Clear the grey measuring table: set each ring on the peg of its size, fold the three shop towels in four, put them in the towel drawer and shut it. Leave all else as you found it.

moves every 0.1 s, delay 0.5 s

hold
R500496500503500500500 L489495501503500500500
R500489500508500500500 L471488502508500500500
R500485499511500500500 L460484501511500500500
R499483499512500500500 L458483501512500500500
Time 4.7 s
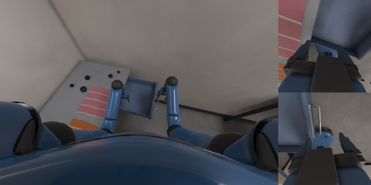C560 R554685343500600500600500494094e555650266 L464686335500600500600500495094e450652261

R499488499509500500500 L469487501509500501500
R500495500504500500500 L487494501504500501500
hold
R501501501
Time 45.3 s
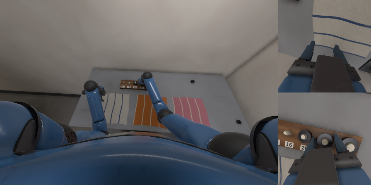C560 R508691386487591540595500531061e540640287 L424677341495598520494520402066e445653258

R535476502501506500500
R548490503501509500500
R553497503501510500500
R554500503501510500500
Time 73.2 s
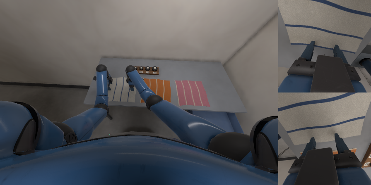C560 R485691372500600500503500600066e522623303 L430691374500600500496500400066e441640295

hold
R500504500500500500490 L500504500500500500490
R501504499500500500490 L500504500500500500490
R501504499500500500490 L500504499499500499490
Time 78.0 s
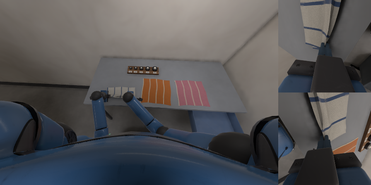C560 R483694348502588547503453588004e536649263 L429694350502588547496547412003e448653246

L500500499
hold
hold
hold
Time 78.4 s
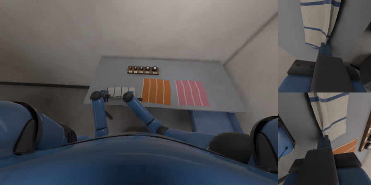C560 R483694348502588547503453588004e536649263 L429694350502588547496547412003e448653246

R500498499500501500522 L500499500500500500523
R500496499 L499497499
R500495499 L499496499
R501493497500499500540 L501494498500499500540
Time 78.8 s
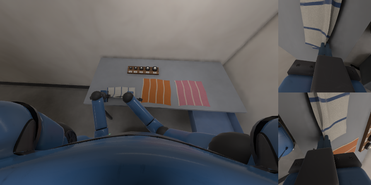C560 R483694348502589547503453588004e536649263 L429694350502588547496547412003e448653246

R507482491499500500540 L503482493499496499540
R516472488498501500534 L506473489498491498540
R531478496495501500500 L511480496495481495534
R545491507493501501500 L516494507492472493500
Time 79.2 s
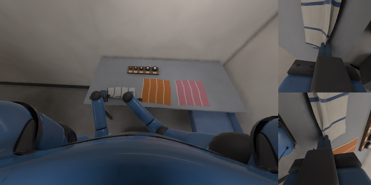C560 R483693348502589546504453588010e536649263 L429693350502588547496547412003e448653246

R555498515491501501500 L518500514492469493500
R559499517490502500500 L519502515492469493500
R559498517490502500500 L520502515491468492500
R559498516491502500500 L520501514491468492500
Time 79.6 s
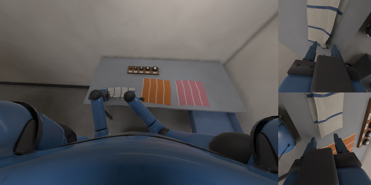C560 R487684344502590545504455589066e538650261 L431685347499590544507544411057e448653245

R559497515491502500500 L520501513492468492500
R559497516491502501500 L520501513492468492500
R557498515491501500500 L521501514492469492500
R554499514491501500500 L522501515492469492500
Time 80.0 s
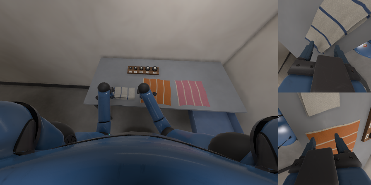C560 R511683350501595532506468595066e544650262 L439685352491595531552530420070e447653256

R550500514492502500500 L521501514492468492500
R549503513492502500500 L520500513492471493500
R548506511492501500500 L512500508495482496500
R544508510493501500500 L504499502499494498500
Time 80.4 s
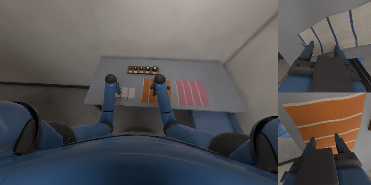C560 R538682358500598518509482598066e549649271 L448686359492599514587514453070e448650272

R527505506
hold
R500499499
hold
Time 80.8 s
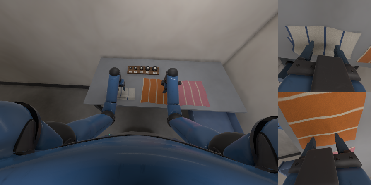C560 R560683363500600505511496599066e556644282 L457686365499600500600501494070e450645286

hold
hold
R499500501
R499500501 L500500501
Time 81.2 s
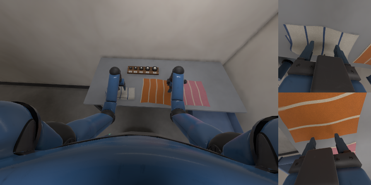C560 R570685366500600500512500599066e560641288 L457686365500600500600500496070e450645287

hold
L500500500
hold
hold
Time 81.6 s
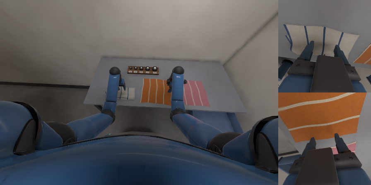C560 R570685366500600500512500599066e560641288 L457686365500600500600500496070e450645287

L498510494
L495521489500501500500
L495522490
L497517494500501500500
L498512497
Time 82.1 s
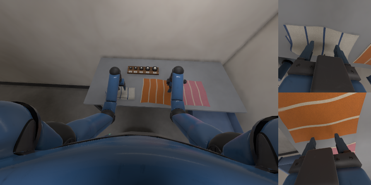C560 R570685366500600500512500599066e560641288 L457686365500600500600500496070e450645287

L499509499
L500505500
L500503499500500500490
L500504500500500500490
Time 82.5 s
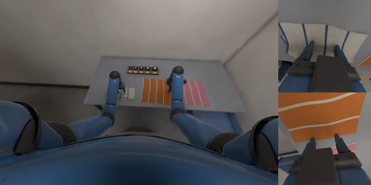C560 R570685366500600500512500599066e560641288 L456694362500600500600500495070e450646283

L500504500500500500490
hold
hold
L500504499499500499490
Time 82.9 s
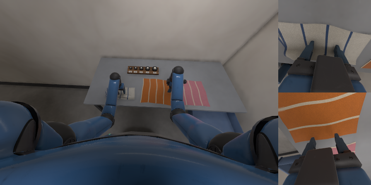C560 R570685366500600500512500599066e560641288 L455697361500600500600500494070e449647282

L500504499499500499490
L500504499499500500490
L501504499499500500490
L501504500500500499490
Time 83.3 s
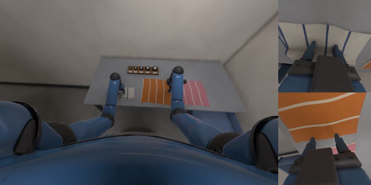C560 R570685366500600500512500599066e560641288 L455697362500600501600500494060e450647282

L500504500500500499490
L500504499499500500490
L500504499499500500490
L500504499499500500490
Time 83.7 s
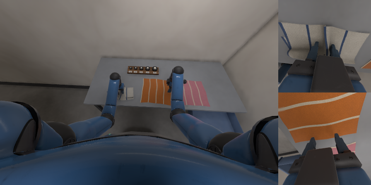C560 R570685366500600500512500599066e560641288 L455697361500600500600500494041e450647282

L500504499499500499490
L501504499500500499493
L501504499500500500493
L500504499
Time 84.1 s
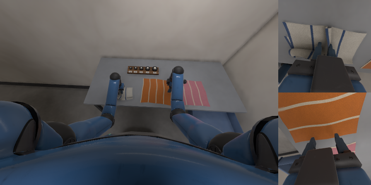C560 R570685366500600500512500599066e560641288 L455697362500600500600500494022e450647282

hold
L499501499
L497486499504500499500
L494468500509500499500
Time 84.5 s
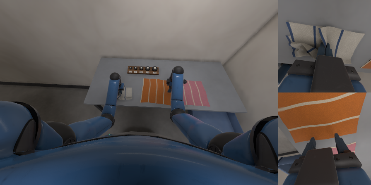C560 R570685366500600500512500599066e560641288 L455697361500600501600500495006e449647282

L493459500511500500495
L493457500512500500500
L493457500512500500500
L495459501510500501500
L504474500506500503500
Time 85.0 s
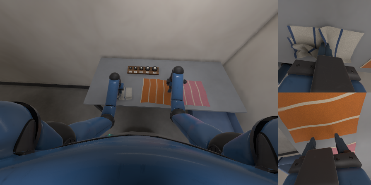C560 R570685366500600500512500599066e560641288 L455694361500600503600500495004e449647280

L515490499502499506500
L523506498498499509500
L527517499495499510500
L529522499494498510500
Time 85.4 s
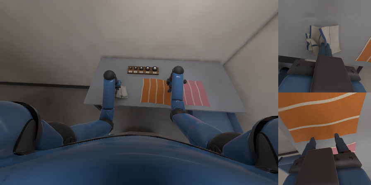C560 R570685366500600500512500599066e560641288 L452676361501598521600500494003e448649275

L528522498494498509500
L527521498494499509500
L528521498494499509500
L528521498494499510500
